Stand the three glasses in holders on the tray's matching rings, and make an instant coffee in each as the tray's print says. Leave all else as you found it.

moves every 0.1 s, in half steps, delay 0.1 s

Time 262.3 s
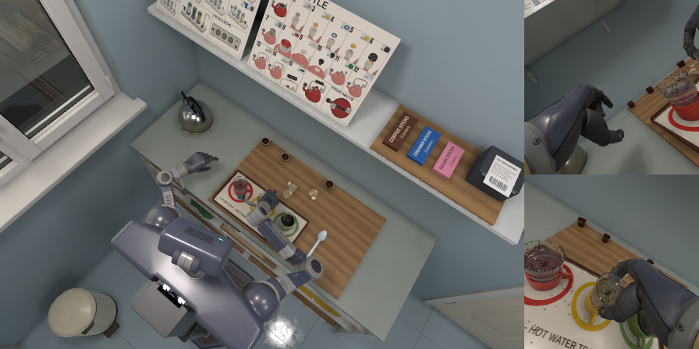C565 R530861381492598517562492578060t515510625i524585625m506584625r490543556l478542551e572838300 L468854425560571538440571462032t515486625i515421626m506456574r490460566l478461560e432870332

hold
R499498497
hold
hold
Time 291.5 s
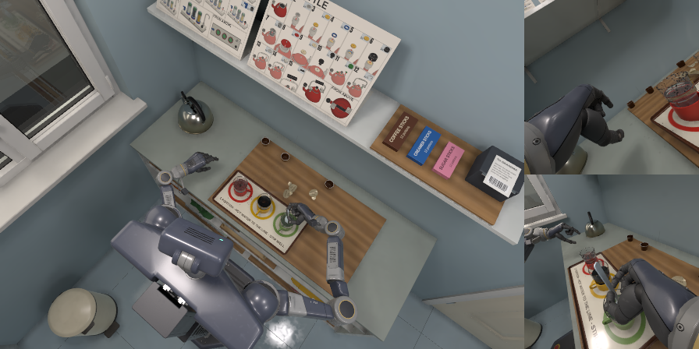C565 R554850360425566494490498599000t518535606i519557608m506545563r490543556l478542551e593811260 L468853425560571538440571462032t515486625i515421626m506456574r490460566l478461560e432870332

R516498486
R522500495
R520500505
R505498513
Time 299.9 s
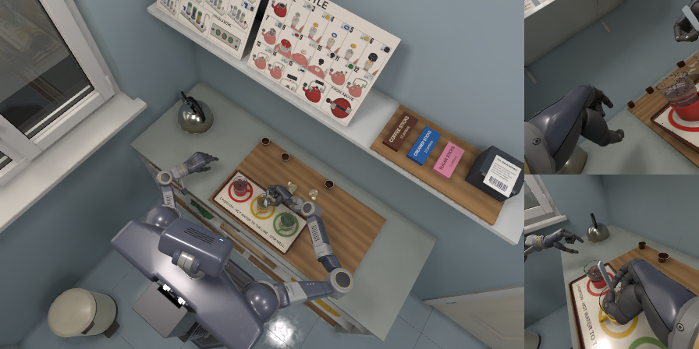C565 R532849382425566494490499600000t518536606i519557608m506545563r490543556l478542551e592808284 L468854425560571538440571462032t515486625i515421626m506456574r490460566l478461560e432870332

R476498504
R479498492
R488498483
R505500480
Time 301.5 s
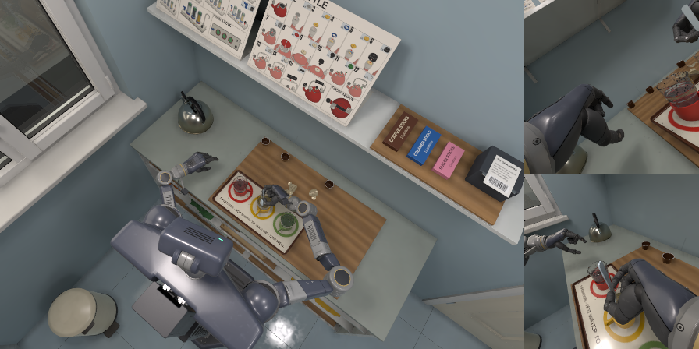C565 R528849381426566494490499600000t518536606i519557608m506545563r490543556l478542551e592807284 L468854425560571538440571462032t515486625i515421626m506456574r490460566l478461560e432869331

R520498505
R509500513
R494500517
R490498511
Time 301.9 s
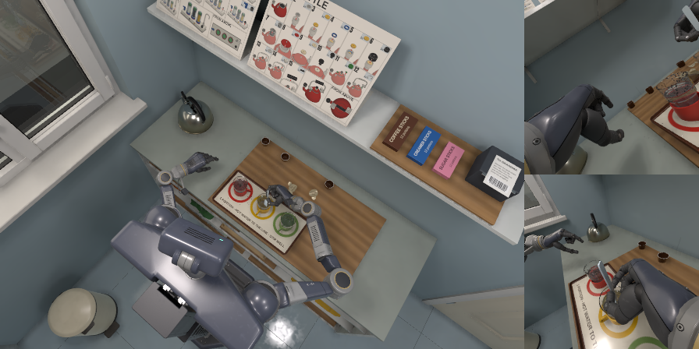C565 R532849382425566494490499600000t518536606i519557608m506545563r490543556l478542551e592808284 L468854425560571538440571462032t515486625i515421626m506456574r490460566l478461560e432869332

hold
hold
hold
hold
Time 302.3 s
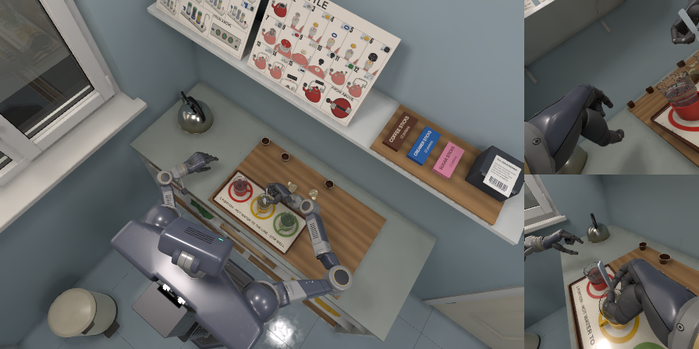C565 R531849383425566493490499600000t518536606i519557608m506545563r490543556l478542551e592808286 L468854425560571538440571462032t515486625i515421626m506456574r490460566l478461560e432869332

hold
R487500500e499494506
R477500498e499490511
R480498490
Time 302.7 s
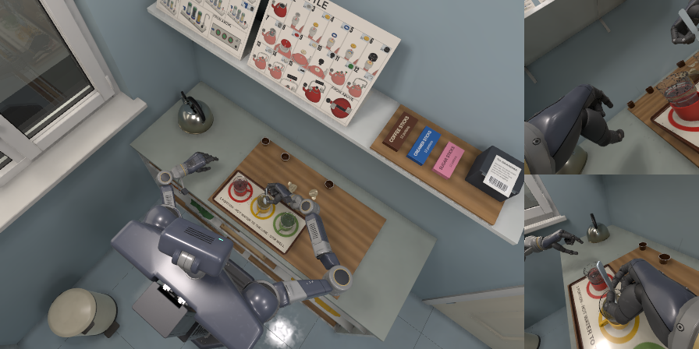C565 R530849383425566494490499600000t518536606i519557608m506545563r490543556l478542551e592808286 L468853425560571538440571462032t515486625i515421626m506456574r490460566l478461560e432869331

R491498482
R507498481
R519498485
R522498495
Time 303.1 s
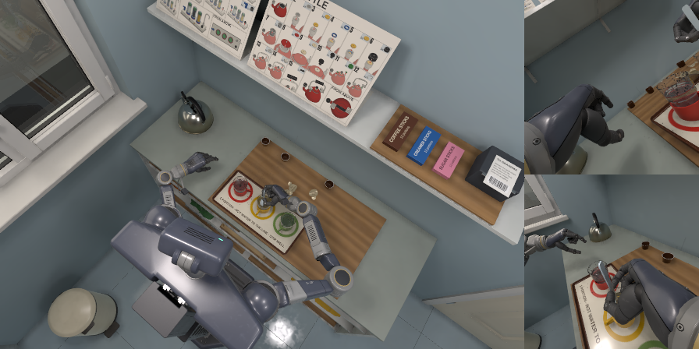C565 R528849381426566494490499600000t518536606i519557608m506545563r490543556l478542551e593807284 L468854425560571538440571462032t515486625i515421626m506456574r490460566l478461560e432870332

R520500505
R505500513t500505498
R491498518
R480498510
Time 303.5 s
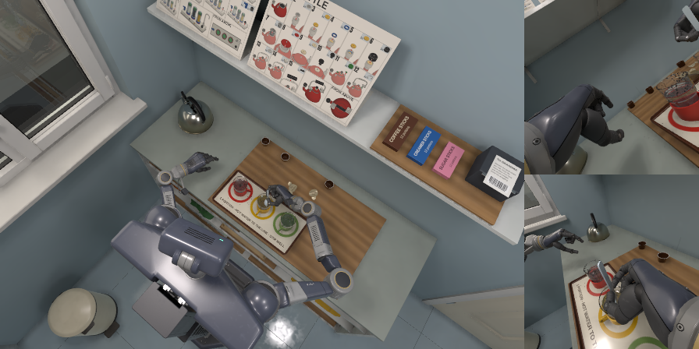C565 R532849382425566494490499600000t518536606i519557608m506545563r490543556l478542551e592808284 L468854425560571538440571462032t515486625i515421626m506456574r490460566l478461560e432870332

R475498501
R480500490
R492500480e503490493
R510498480e504494487
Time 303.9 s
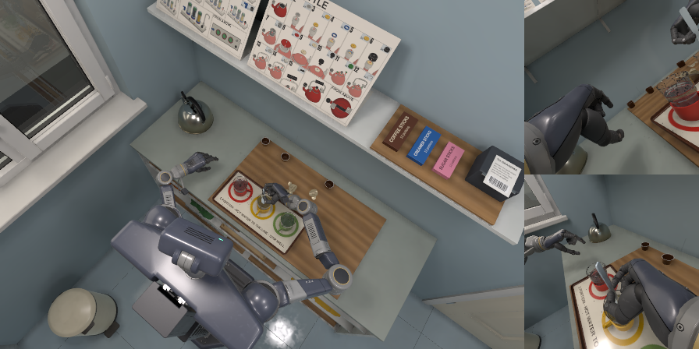C565 R527849383426566493490499599000t517536606i519557608m506545563r490543556l478542551e592808286 L468854425560571538440571462032t515486625i515421626m506456574r490460566l478461560e432870332

R519498485
R522498495
R519500507
R505500513
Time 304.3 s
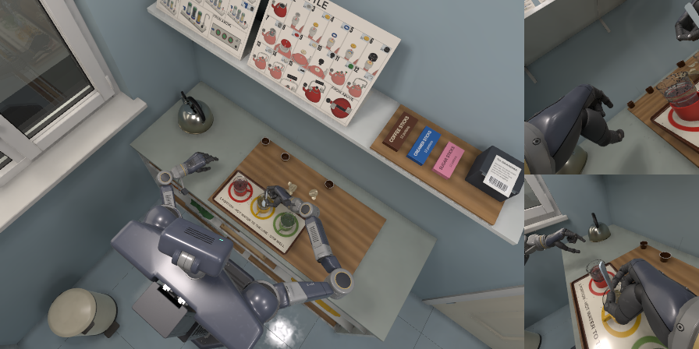C565 R531849380425566494490499600000t517536606i519557608m506545563r490543556l478542551e593807283 L468853425560571538440571462032t515486625i515421626m506456574r490460566l478461560e432870332

R491498518
R480498510
R475498501
R481498489
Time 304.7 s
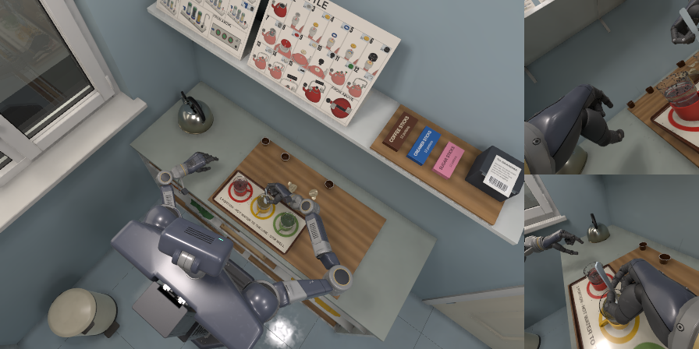C565 R530849383425566493490499599000t517536606i519557608m506545563r490543556l478542551e592808286 L468854425560571538440571462032t515486625i515421626m506456574r490460566l478461560e432870332

R492500480
R507500481
R519500485e503496488
R522498495e502500492
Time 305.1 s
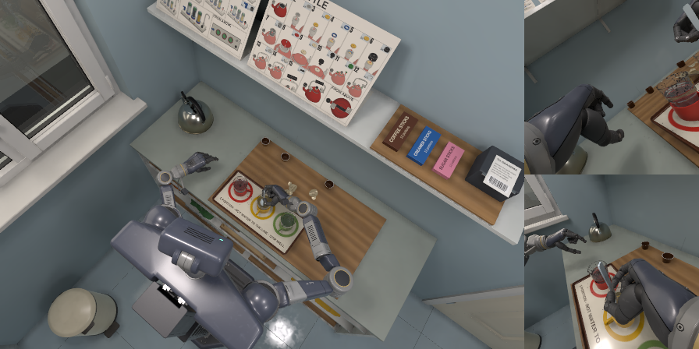C565 R528849381426566494490499600000t517536606i519557608m506545563r490543556l478542551e592808284 L468853425560571538440571462032t515486625i515421626m506456574r490460566l478461560e432870332

R519498507e498506504
R505500513e496506513
R492500516e495502520
R481498511e496496518
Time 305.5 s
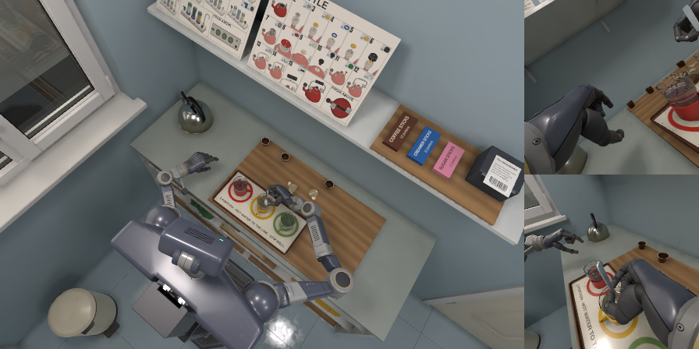C565 R532849382425566494490499600000t517536606i519557608m506545563r490543556l478542551e592808284 L468854425560571538440571462032t515486625i515421626m506456574r490460566l478461560e432870332

R474498503
R480498490
R492498480
R508498479
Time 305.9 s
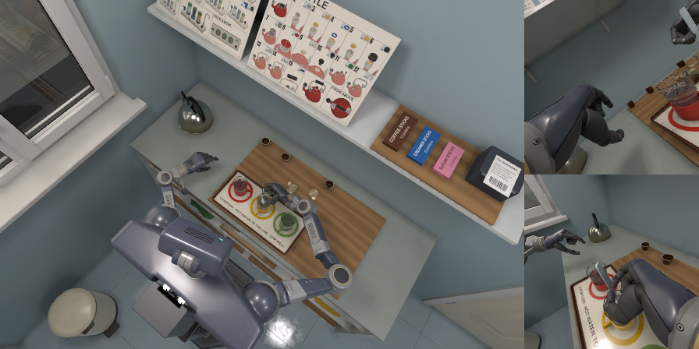C565 R527849383425566493490499599000t517536606i519557608m506545563r490543556l478542551e592807286 L468854425560571538440571462032t515486625i515421626m506456574r490460566l478461560e432869331

R519500485
R522500495
R519500507
R505498513
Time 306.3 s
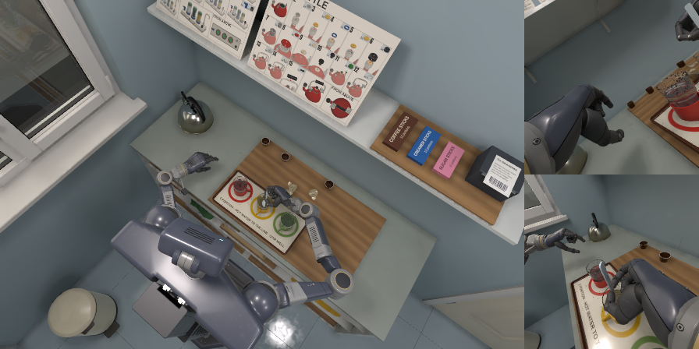C565 R531849380425566494490499600000t517536606i519557608m506545563r490543556l478542551e593808283 L468853425560571538440571462032t515486625i515421626m506456574r490460566l478461560e432869331

R489498517
R480498510e497492521
R476500504
R485498499
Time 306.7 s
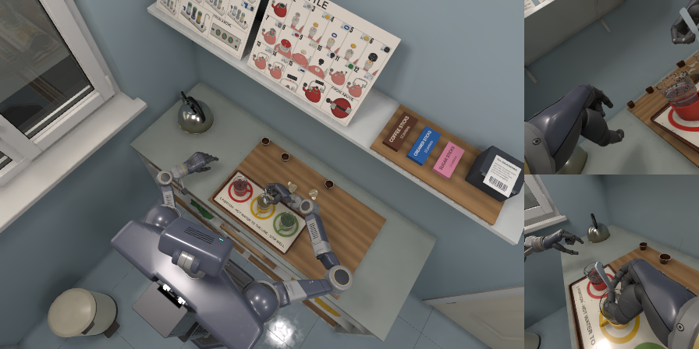C565 R529849383425566493490499599000t517536606i519557608m506545563r490543556l478542551e592808286 L468854425560571538440571462032t515486625i515421626m506456574r490460566l478461560e432870331

hold
hold
R499500497
hold
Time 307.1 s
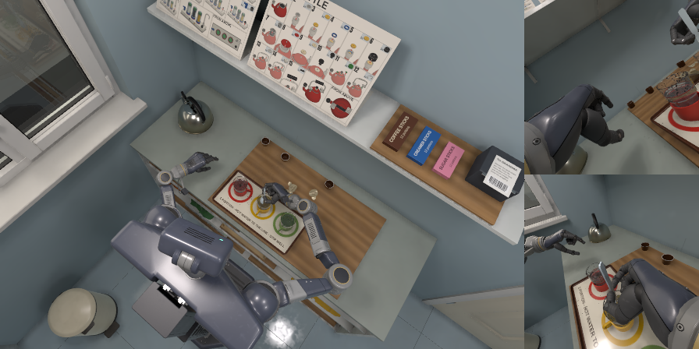C565 R528849384425566494490499600000t517536606i519557608m506545563r490543556l478542551e592807287 L468853425560571538440571462032t515486625i515421626m506456574r490460566l478461560e432870332

hold
R496498489
R496498480
R508500479
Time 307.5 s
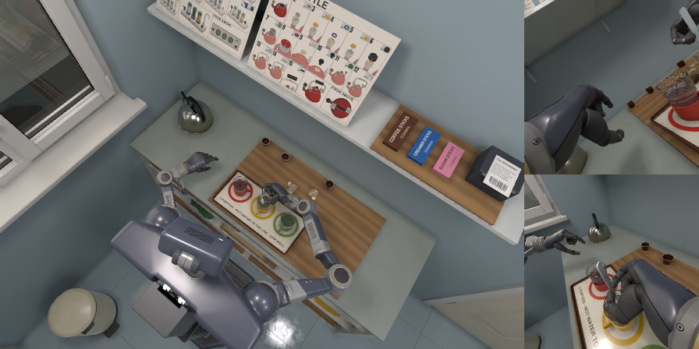C565 R527849383425566493490499600000t517536606i519557608m506545563r490543556l478542551e592807286 L468854425560571538440571462032t515486625i515421626m506456574r490460566l478461560e432870332

R519500485
R522498495
R519498507
R506500514
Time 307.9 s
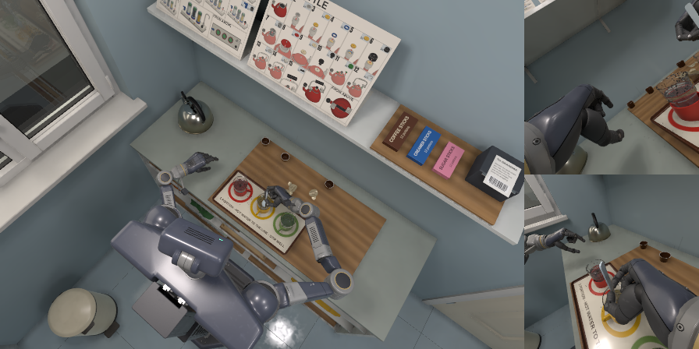C565 R531849380425566494490499600000t517536606i519557608m506545563r490543556l478542551e593808283 L468853425560571538440571462032t515486625i515421626m506456574r490460566l478461560e432870332

R491498518
R479498512e496490522
R475500501
R481498489
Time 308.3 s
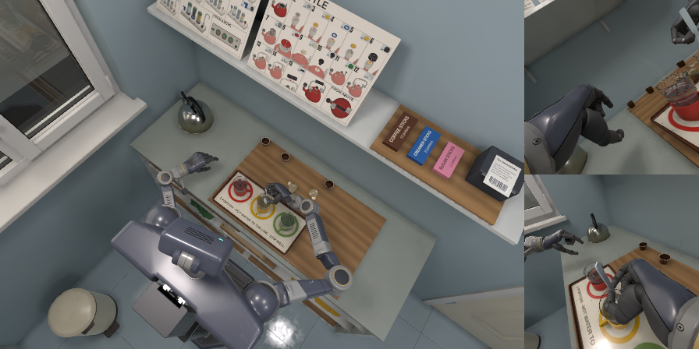C565 R530849384425566493490499599000t517536606i519557608m506545563r490543556l478542551e592807286 L468854425560571538440571462032t515486625i515421626m506456574r490460566l478461560e432870332

R492498480
R507498481
R519500485
R522500495
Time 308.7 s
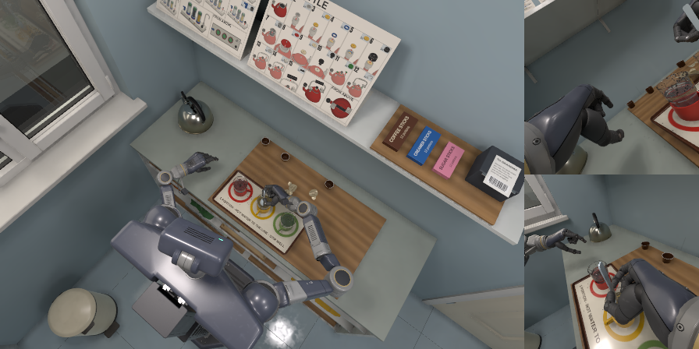C565 R528849381426566494490499600000t517536606i519557608m506545563r490543556l478542551e593807284 L468854425560571538440571462032t515486625i515421626m506456574r490460566l478461560e432870332

R519498507
R505498513
R492500516
R480500510
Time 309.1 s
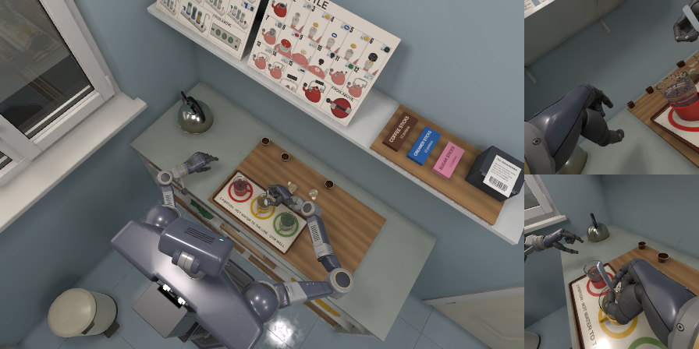C565 R532849382425566494490499600000t517536606i519557608m506545563r490543556l478542551e592808284 L468854425560571538440571462032t515486625i515421626m506456574r490460566l478461560e432870332

R474498503
R482498491
R494498481e503492493
R508498484
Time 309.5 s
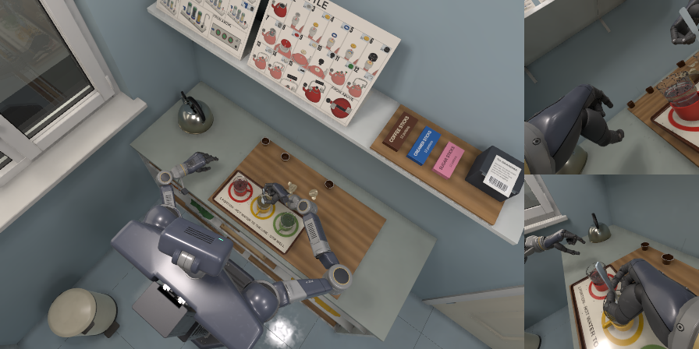C565 R527849383426566493490499599000t517536606i519557608m506545563r490543556l478542551e592808286 L468854425560571538440571462032t515486625i515421626m506456574r490460566l478461560e432870332

R515498492
R509500500
R503496504
R498480504
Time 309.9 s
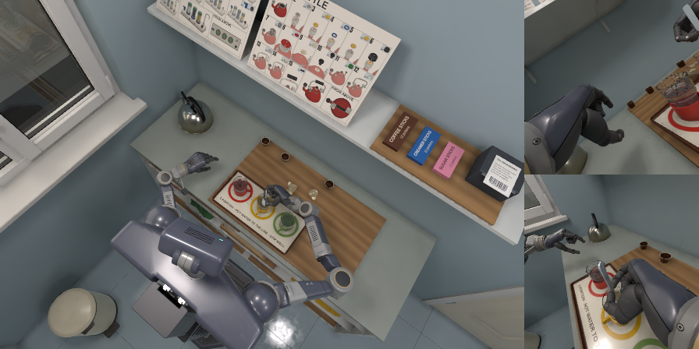C565 R530849381425566494490499600000t517536606i519557608m506545563r490543556l478542551e592807284 L468853425560571538440571462032t515486625i515421626m506456574r490460566l478461560e432870332

R498460499
R497442496e505462498
R496430498e504458500
R491432505e501460507
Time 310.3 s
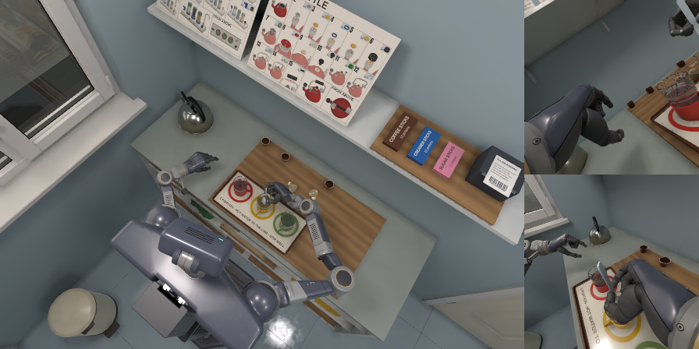C565 R529841382425566494490499600000t517536606i519557608m506545563r490543556l478542551e593802285 L468854425560571538440571462032t515486625i515421626m506456574r490460566l478461560e432870332

R480442513e497462521
R461466526e490474539
R446488538e482488556
R440498542e477490560
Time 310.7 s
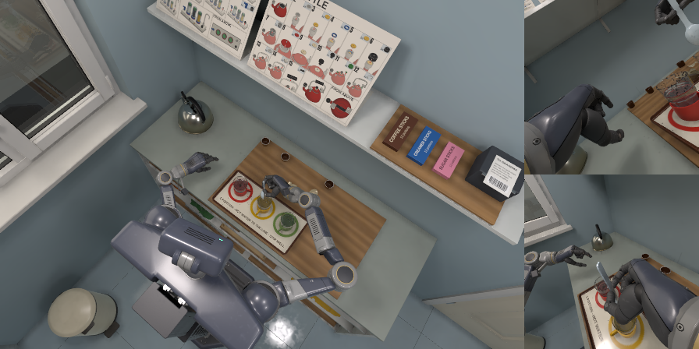C565 R525829385426566493490499600000t517536606i519557608m506545563r490543556l478542551e592794289 L468853425560571538440571462032t515486625i515421626m506456574r490460566l478461560e432870332

R440500542e476494559
R441498543e471492559 Le496500503
R443500539e468490558
R448500535e470494548 Le496506505
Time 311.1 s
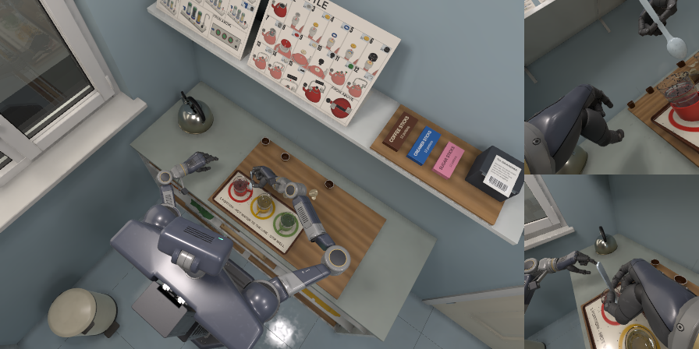C565 R512829395425566493490499599000t517536606i519557608m506545563r490543556l478542551e587792302 L468854425560571538440571462032t515486625i515421626m506456574r490460566l478461560e432869331

R457496530t502505498e474494541
R467498522
R478500514
R488498506
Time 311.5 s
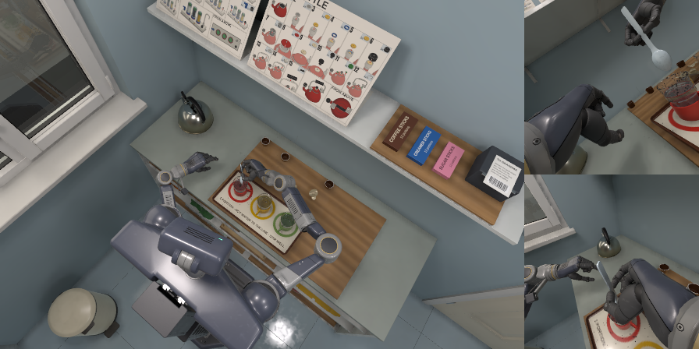C565 R502829403425566493490499599000t518535606i519557608m506545563r490543556l478542551e581790312 L468854426560571538440571462032t515486625i515421626m506456574r490460566l478461560e432870331

hold
hold
hold
hold
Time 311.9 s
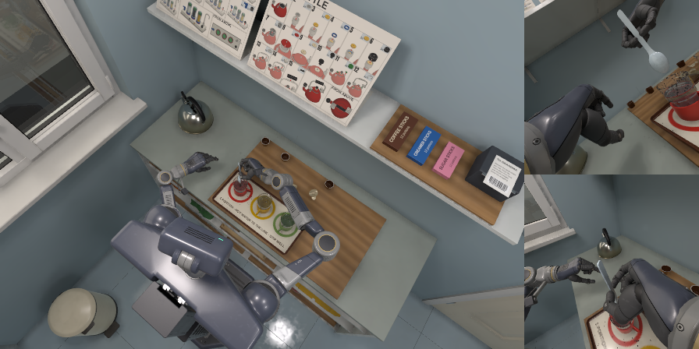C565 R500829404426566493490499600000t519535606i519557608m506545563r490543556l478542551e580790313 L468854425560571538440571462032t515486625i515421626m506456574r490460566l478461560e432870331

hold
R502500496
hold
R500498496
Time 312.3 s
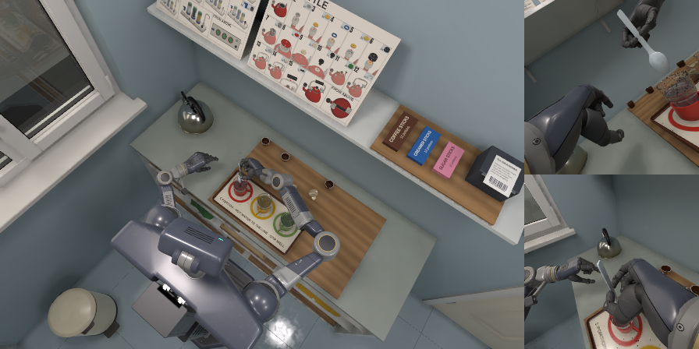C565 R500829404426566494490499600000t519535606i519557608m506545563r490543556l478542551e580791313 L468854425560571538440571462032t515486625i515421626m506456574r490460566l478461560e432870332

hold
hold
hold
hold
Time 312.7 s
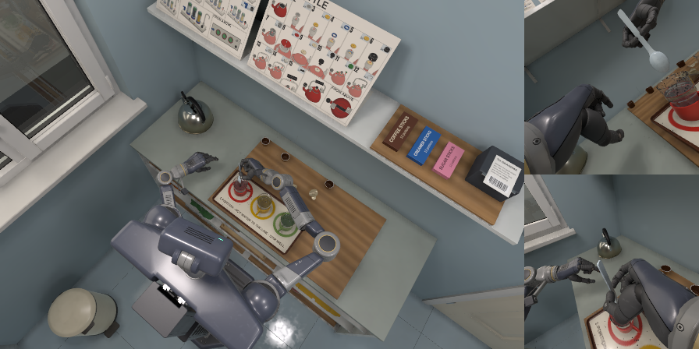C565 R500829403425566494490499600000t519535606i519557608m506545563r490543556l478542551e580790313 L468854425560571538440571462032t515486625i515421626m506456574r490460566l478461560e432870332

R501502498
R501516498503500499500
R499534497504500500500
R501550498
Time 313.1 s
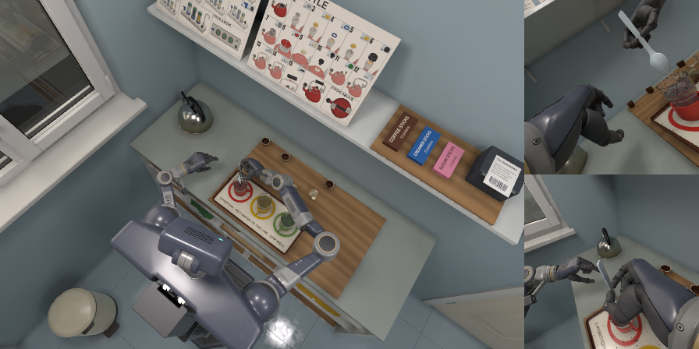C565 R501831404426567494490498599000t519535606i519557608m506545563r490543556l478542551e580792313 L468854425560571538440571462032t515486625i515421626m506456574r490460566l478461560e432870332

R502560496504500502500e497546501
R500558496 Le497500501
R501552498
R501542498
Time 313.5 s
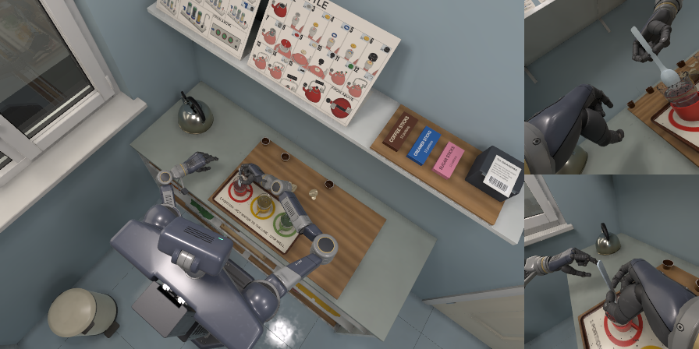C565 R501843403425566495490496599000t519535606i519557608m506545563r490543556l478542551e580801312 L468854425560571538440571462032t515486625i515421626m506456574r490460566l478461560e432869331

R501526498501500498500
R504514497
R507504499
R505498504
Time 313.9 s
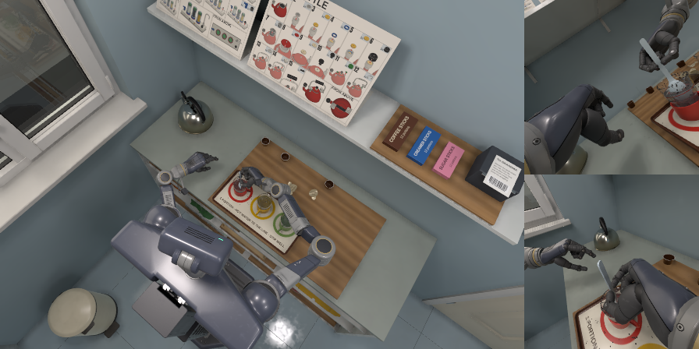C565 R501850404425566495490496599000t519535606i519557608m506545563r490543556l478542551e579806312 L468854426560571538440571462032t515486625i515421626m506456574r490460566l478461560e432870332

R497496507
R484498501
R478498494e496488509
R487498485t499505498
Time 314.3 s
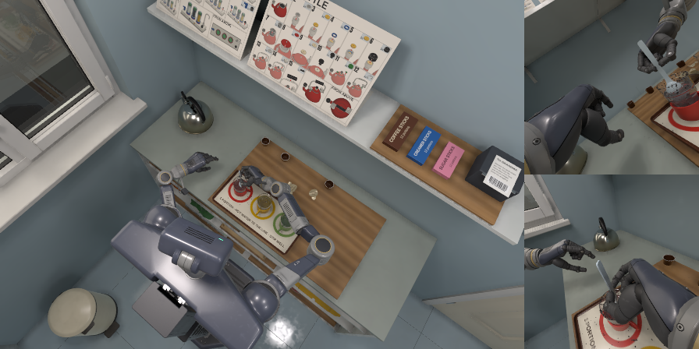C565 R500850405425566495490496599000t519535606i519557608m506545563r490543556l478542551e578807313 L468854426560571538440571462032t515486625i515421626m506456574r490460566l478461560e432870331

R499498479
R514498485
R523498493
R522500504
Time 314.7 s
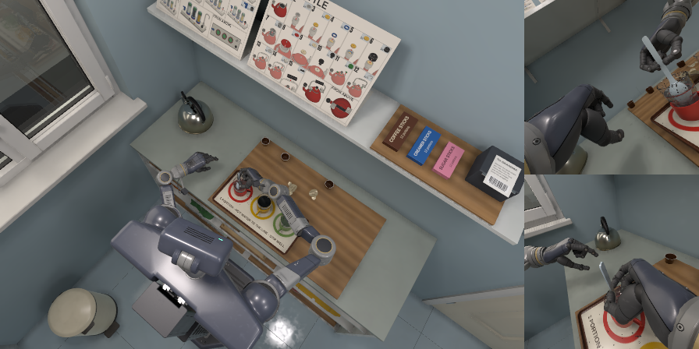C565 R500850402426567496490496599000t517536606i519557608m506545563r490543556l478542551e580805312 L468854425560571538440571462032t515486625i515421626m506456574r490460566l478461560e431870332

R516500512
R497498514
R484498510
R478498500
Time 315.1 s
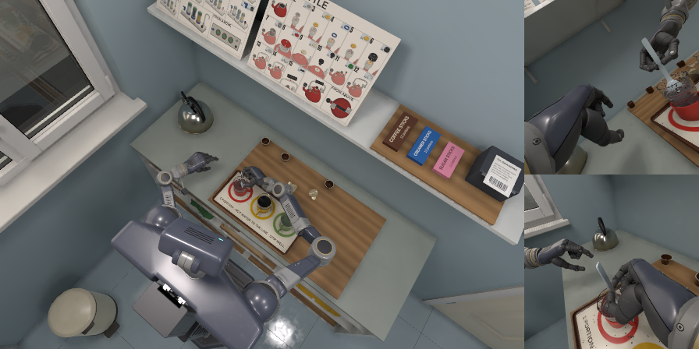C565 R503850405425566496490496599000t517536606i519557608m506545563r490543556l478542551e579807312 L468854426560571538440571462032t515486625i515421626m506456574r490460566l478461560e431870332

R478498491
R486498482
R499500479
R516500486e511496486
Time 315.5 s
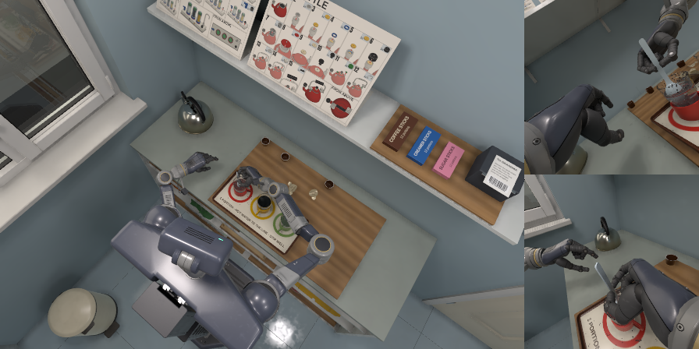C565 R498850404426567495490496599000t517536606i519557608m506545563r490543556l478542551e579806313 L468854426560571538440571462032t515486625i515421626m506456574r490460566l478461560e431870332

R523498493
R521498503
R514498511
R499498515
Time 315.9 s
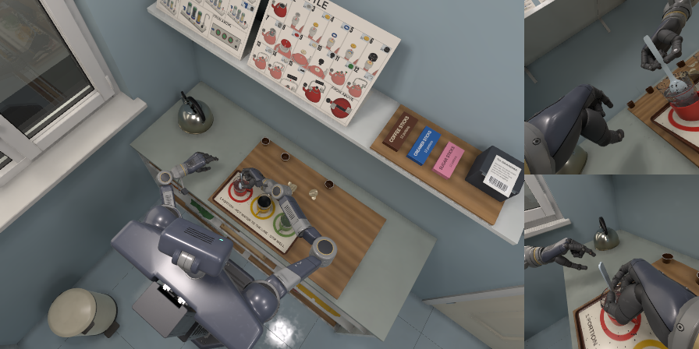C565 R502850403425567496490495599000t517536606i519557608m506545563r490543556l478542551e580806311 L468854425560571538440571462032t515486625i515421626m506456574r490460566l478461560e431870332

R485498513
R478500500
R478500491
R486498482
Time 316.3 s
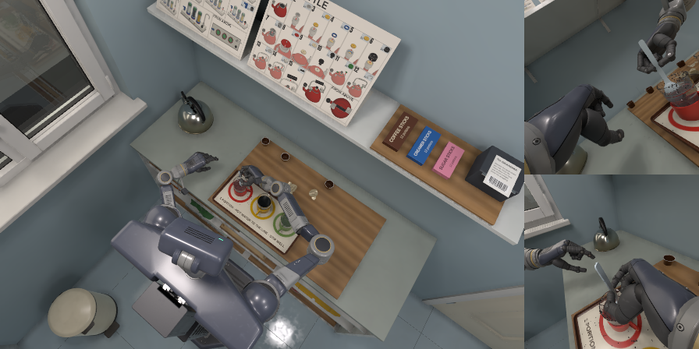C565 R500850405425566495490496599000t517536606i519557608m506545563r490543556l478542551e578806314 L468854426560571538440571462032t515486625i515421626m506456574r490460566l478461560e431870332

R498498477
R514498485
R525498494
R522498504
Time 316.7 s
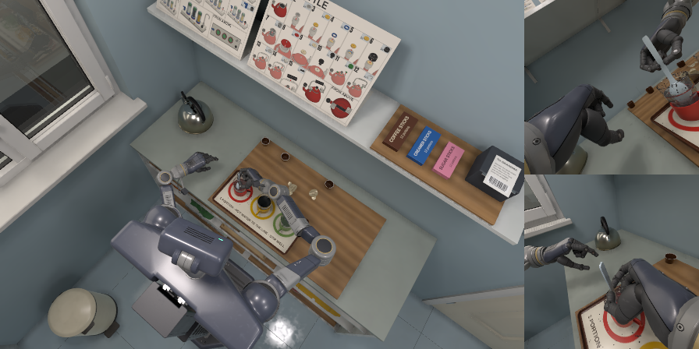C565 R500850402426567496490496599000t517536606i519557608m506545563r490543556l478542551e580805312 L468854425560571538440571462032t515486625i515421626m506456574r490460566l478461560e431870332

R516500512
Rt502505498
R502498501
hold
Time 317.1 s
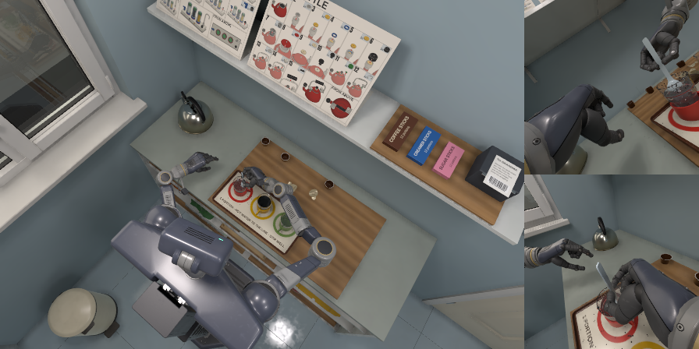C565 R503850404425567495490496599000t517536606i519557608m506545563r490543556l478542551e580807311 L468854426560571538440571462032t515486625i515421626m506456574r490460566l478461560e431870332

hold
hold
R491498505e493494510
R480498508e488494516
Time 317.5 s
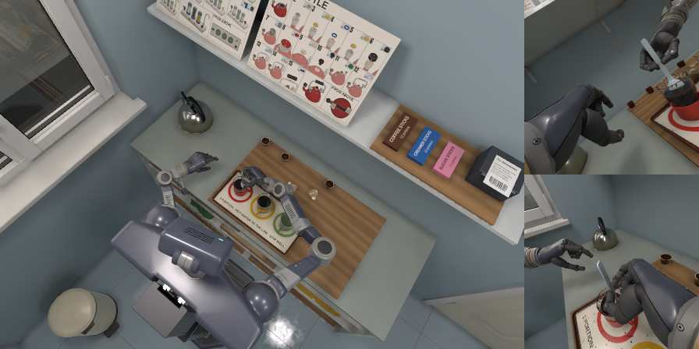C565 R504850404425567495490496599000t518535606i519557608m506545563r490543556l478542551e580807311 L468854425560571538440571462032t515486625i515421626m506456574r490460566l478461560e431870332

R475500501e492492512
R478500491
R488498483
R500498478
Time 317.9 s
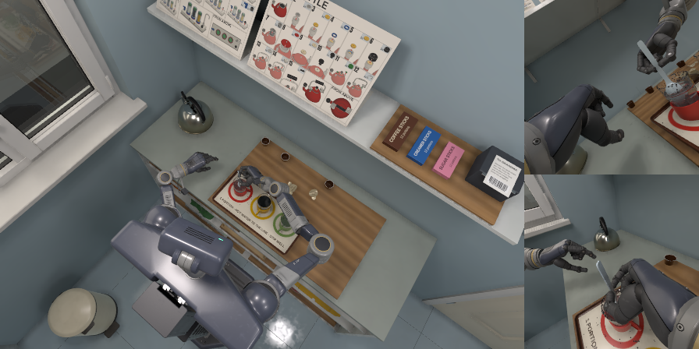C565 R499850405425567496490496599000t518535606i519557608m506545563r490543556l478542551e578805314 L468854426560571538440571462032t515486625i515421626m506456574r490460566l478461560e431870332

R515500483
R523498493
R522498504
R514500513
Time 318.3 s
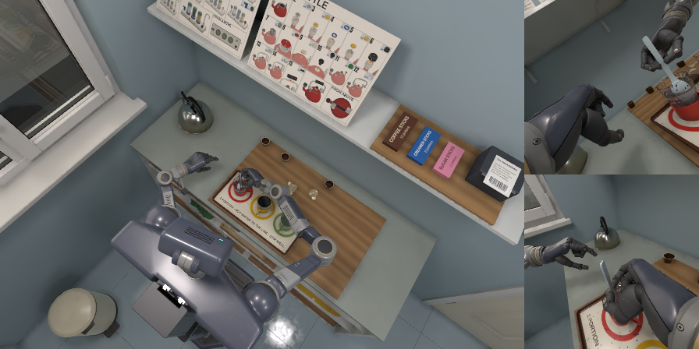C565 R501850402426567496490495599000t518535606i519557608m506545563r490543556l478542551e580805311 L468853425560571538440571462032t515486625i515421626m506456574r490460566l478461560e431870332

R497500514
R486498511
R478498500
R476498490
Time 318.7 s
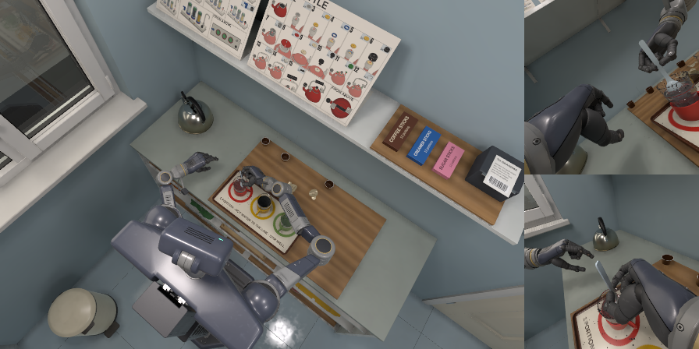C565 R502850405425566495490496599000t518535606i519557608m506545563r490543556l478542551e579807313 L468854426560571538440571462032t515486625i515421626m506456574r490460566l478461560e431870332

R486498482
R499498479
R516498486
R525500494e508502488
